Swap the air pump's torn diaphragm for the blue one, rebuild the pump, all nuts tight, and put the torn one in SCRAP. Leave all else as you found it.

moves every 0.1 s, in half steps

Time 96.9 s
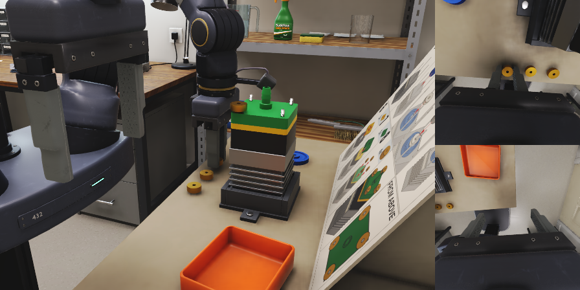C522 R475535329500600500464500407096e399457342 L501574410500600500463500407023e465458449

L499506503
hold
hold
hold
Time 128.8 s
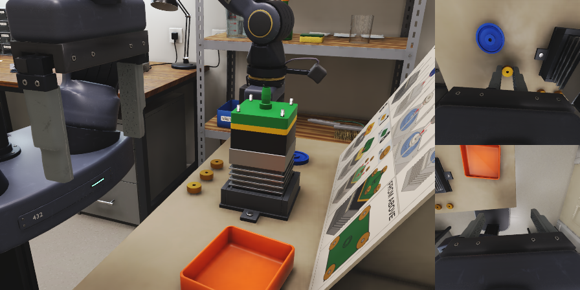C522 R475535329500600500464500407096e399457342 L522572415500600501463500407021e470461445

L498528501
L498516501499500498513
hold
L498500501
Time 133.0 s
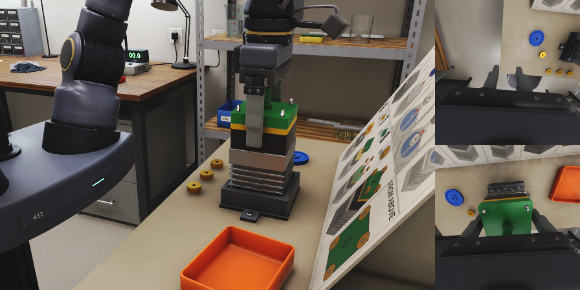C522 R518549382500600500464500407096e444473363 L535535447500600500463500407034e462456468

R497502499500500500460
R497498499500500500460
R497498499500500500490
R497498499500500500490
R497498499500500500490
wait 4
R497490499
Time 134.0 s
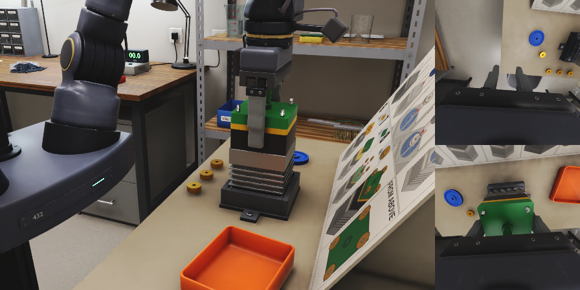C522 R518550382500600500464500407080e444473363 L535535447500600500463500407034e462456468

R497482499
R497472499
R497466499
R497454499
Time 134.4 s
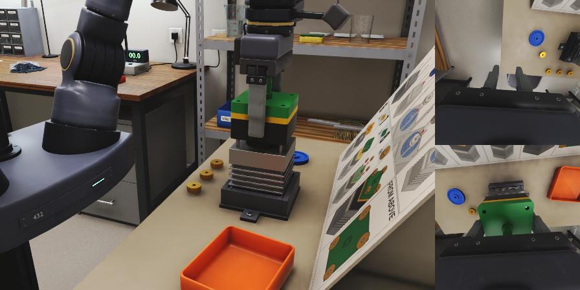C522 R518545382500600500464500407080e443473363 L535535447500600500463500407034e462456468

R497446499
R497442499
R495438498
R482424485
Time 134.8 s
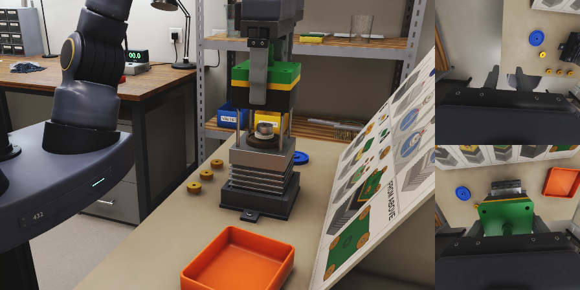C522 R518533381500600500464500407080e441471364 L535535447500600500463500407034e462456468

R461418469
R433440446
R412482428
R405524422
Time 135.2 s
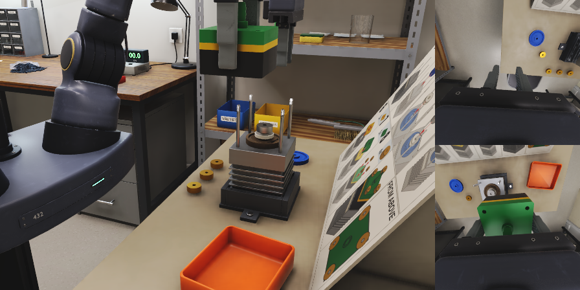C522 R505521370500600500464500407080e428463357 L535535447500600500463500407034e462456468

R413558430
R431588444
R449608459
R466620472
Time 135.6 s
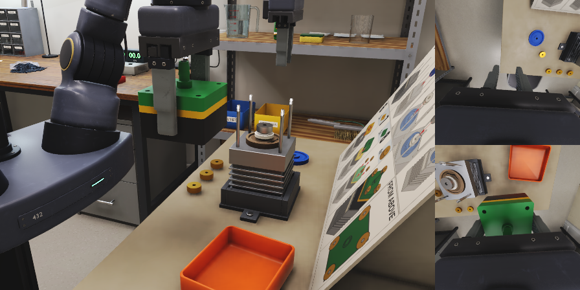C522 R491537359500600500464500407080e416459349 L535535447500600500463500407034e462456468

R479618484
R486614492
R492598496
R496566499
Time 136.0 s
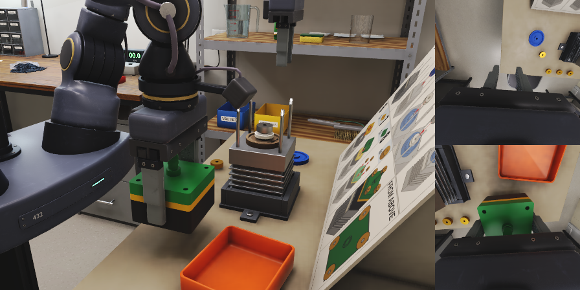C522 R487563355499600500464500407080e423463347 L535535447500600500463500407034e462456468

R497544499
R497526499
R498516501500500500516
R498506501
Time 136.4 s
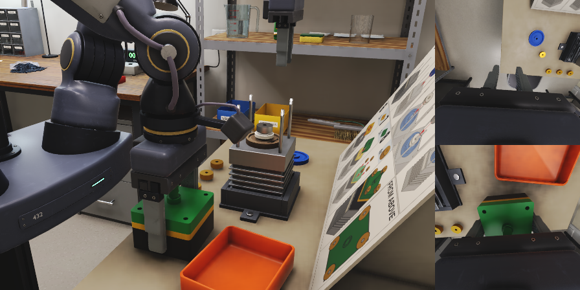C522 R487573355499600500464500407080e427465347 L535535447500600500463500407034e462456468

hold
hold
hold
hold
R498486501 L490494472500538500500
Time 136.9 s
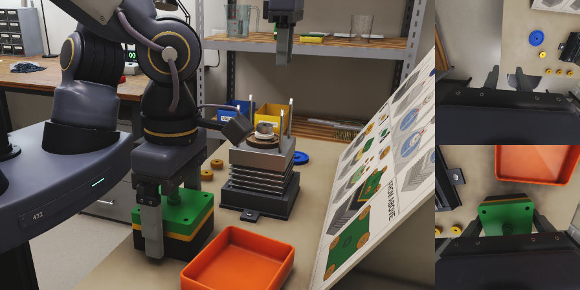C522 R487573355499600500464500407096e427465347 L535535447500600500463500407034e462456468

R498472501 L483490442500576500500
R497456499 L478488427500594500500
R497442499 L478488423500602500500
R498426501 L478488423500604500500
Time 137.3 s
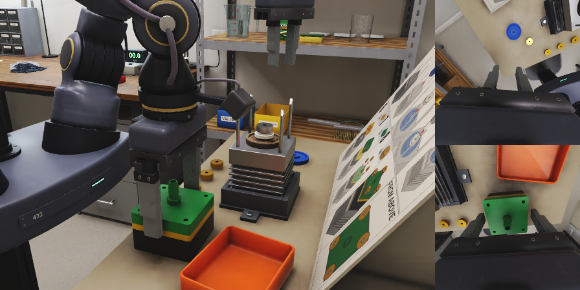C522 R487564355500600500464500407096e422462347 L532533433500600500414500450034e463456466

R498410501500500500469 L478488423500604500500e508502476
R498388501 L476488422500604500500
R497372497 L476486422500602500500
R488376479500500500500 L479488425500600500500
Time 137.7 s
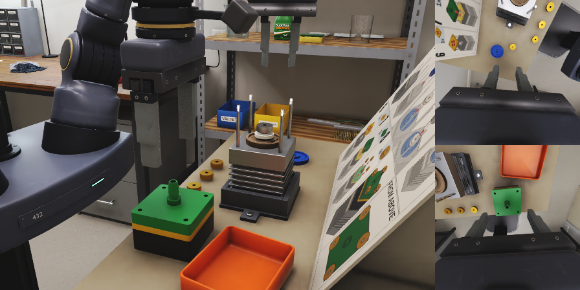C522 R487541355500600500464500407074e413458348 L527530416500600500403500525034e465457461

R475390456 L478488423498604501500
R459452423 L478490421498604501500
R448514400 L478490423499604498500
R450540403 L478492423499604498500
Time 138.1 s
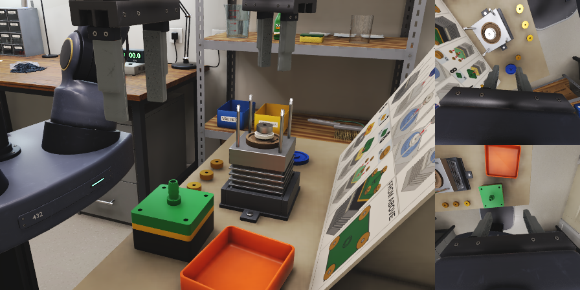C522 R479529339500600500464500407065e402456344 L523528398500600500451500587034e469459455

R461536429 L477494425500600500500
R480520463 L479500431500596500500e519516459
R492506490 L483508442500584500500e516516462
L489516464498552501500
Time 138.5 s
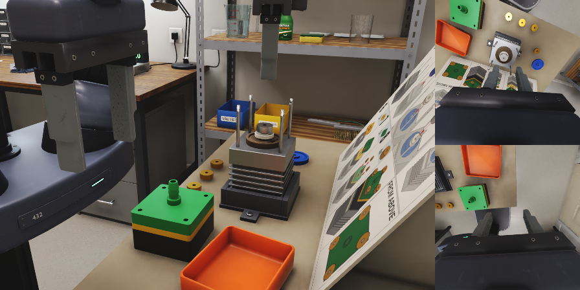C522 R474535329500600500464500407065e399457342 L518528383500600501521499598034e473462446

L497520491498516501500
L499512503
L499504503
hold
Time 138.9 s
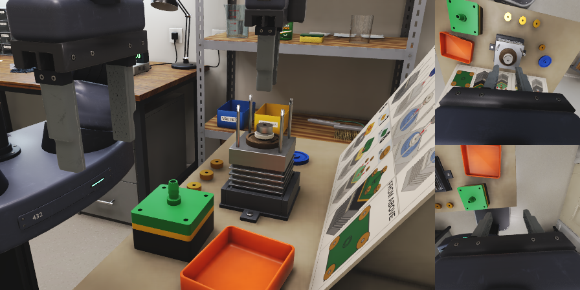C522 R474535329500600500464500407065e399457342 L518531381500600500528500596034e474463446

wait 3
R501498502 L499498503
L499498504
hold
hold
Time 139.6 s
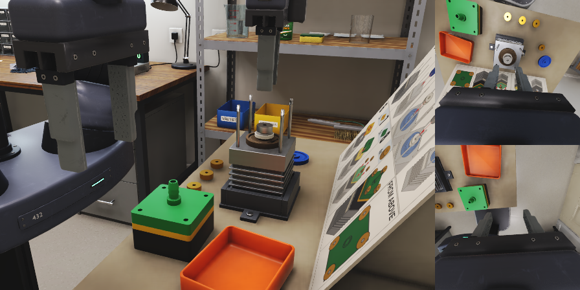C522 R475535330500600500464500407065e399457342 L518531382500600500527500596034e474463446

hold
R499500503 L497514503
L497530503
L499542503
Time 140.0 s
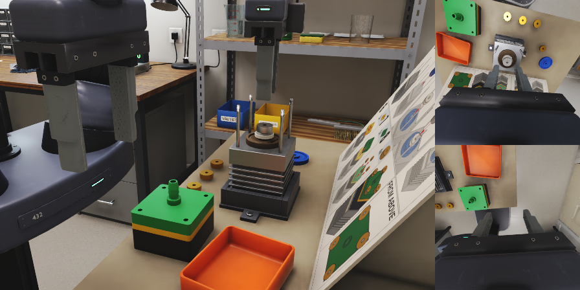C522 R475535330500600500464500407065e400457342 L518536382499600500527500596034e475463446

L499550503
L498548501
L498540501
L499528503
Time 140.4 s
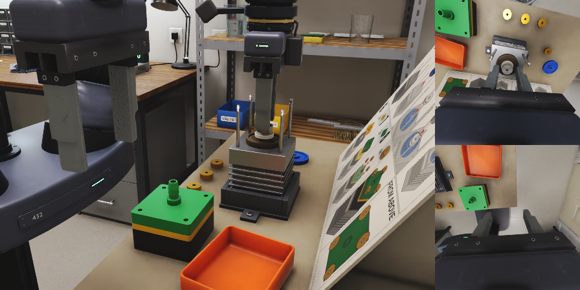C522 R475535330500600500464500407065e400457342 L518546382499600500527500596034e477465445

L499518503499500498466
L498508501
L498500501500500500500
hold
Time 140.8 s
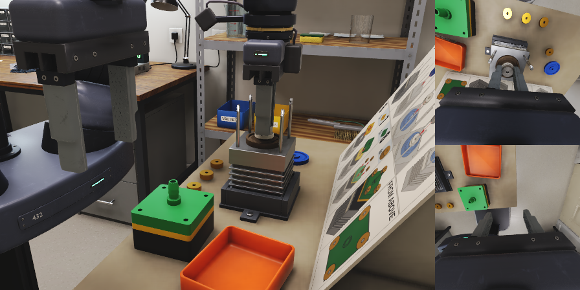C522 R475535330500600500464500407065e400457342 L518548382500600500527500596023e477465445

hold
hold
L499498503500452500500
L499498503500404500500
L499498503500390500500
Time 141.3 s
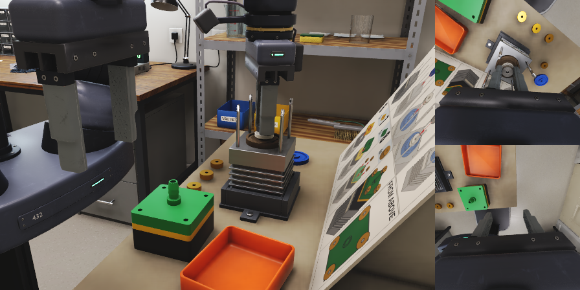C522 R475535330500600500464500407065e399457342 L518548382500600500482500598023e475464443

L499498503500388500500e477492478
L499498503500388500500
L499498503500390500500
L499498503500386500500
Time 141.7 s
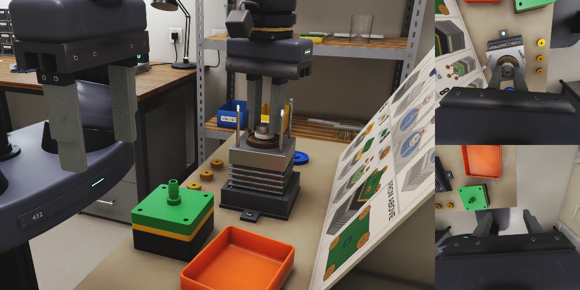C522 R475535330500600500464500407065e400457342 L518548382500600500414500551023e471463439

L499498503500388500500
L499498503500386500500e476498475
L499498503500386500500
L497498503500388500500
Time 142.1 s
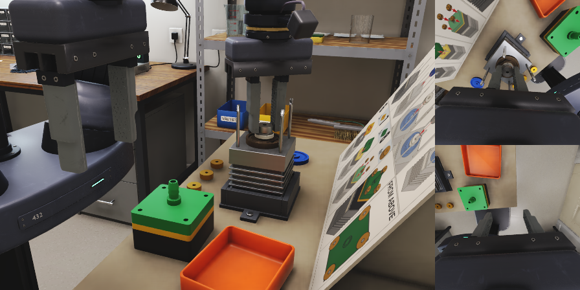C522 R475535330500600500464500407065e400457342 L518548382500600500405500468023e466462434

L497498503500390500500
L497498503500386500500
L497498503500388500500e476504468
L497498503500388500500
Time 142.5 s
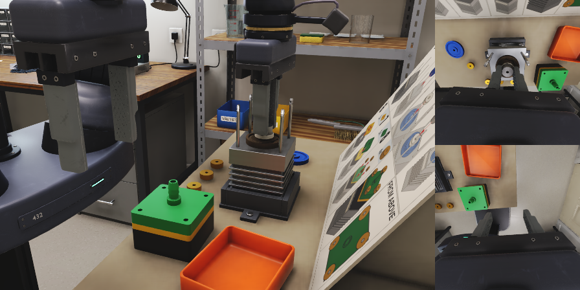C522 R475535330500600500464500407065e399457342 L518548382500600500462500407023e461462429

L497498503500390500500
L497498503501388502500
L497498503498388501500e476510464
L497498503500386500500
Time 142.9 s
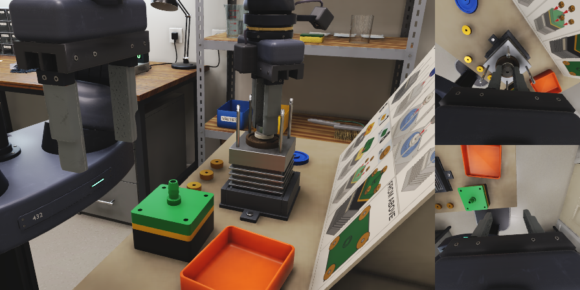C522 R475535330500600500464500407065e399457342 L518548382500600500545500411023e455463422

L497498503500386500500
L499498503500388500500
L499498503500390500500
L499498503500388500500
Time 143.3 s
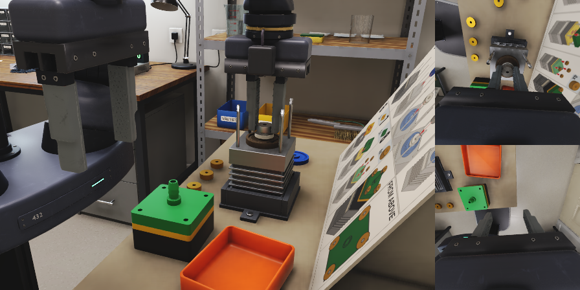C522 R475535330500600500464500407065e399457342 L518548382500600500597500476023e450466415

L499498503500394500510e479522461
L499498503500434500508
L499498503500478500500
R499498503
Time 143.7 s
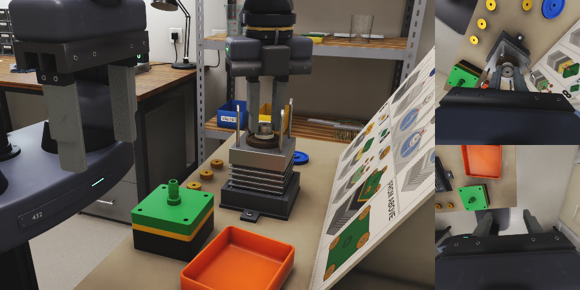C522 R475535330500600500464500407065e400457342 L518547382500600500599500516028e447469410

hold
hold
L499500503500508500500
L499500503500550500500
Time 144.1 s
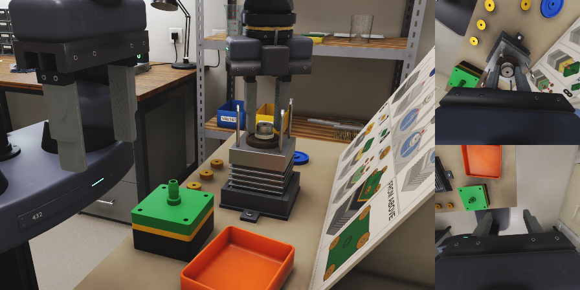C522 R475535330500600500464500407065e400457342 L518547382500600500599500513031e447469410

L499500503500594500500
L499498503500614500500
L499498503500620500500
L498498501500618500500e524488532
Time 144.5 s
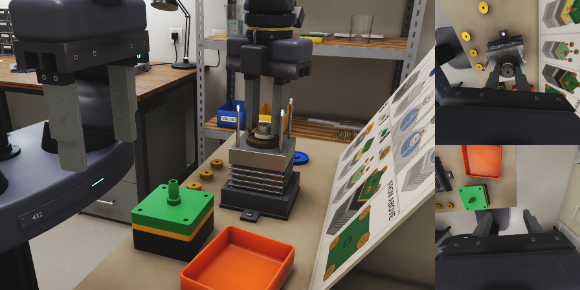C522 R475535330500600500464500407065e400457342 L518548382500600500571500430031e452465418

L498498501500618500500
L498498501500616500500
L499498503500616500500
L499500503500616500500
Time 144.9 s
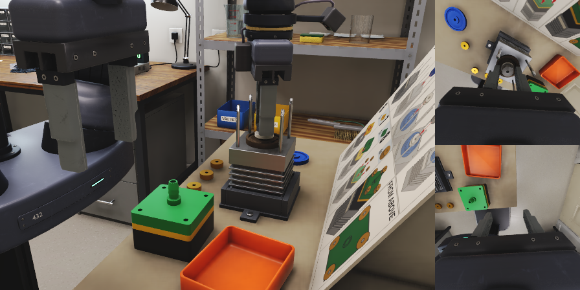C522 R475535330500600500464500407065e400457342 L518548382500600500490500400031e458463425

L499500503500618500500e524496525
L499498503500618500500
L498498501500618500500
L499498503500618500500
